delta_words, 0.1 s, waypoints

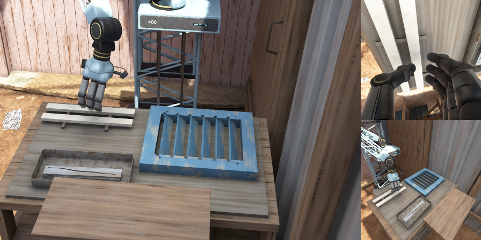R -271 1009 1470, -19 97 -15, -20 -18 -96, 23, tips 0 -24 176, 30 22 178, 0 22 178, -30 21 178. Camera 1866, 2 59 81, 100 -4 0

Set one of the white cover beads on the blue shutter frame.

R left 30 down 16 away 7 tipaway 4 ccw 7 tipright 8 open 1t500500500i500500499m500500500r500500500
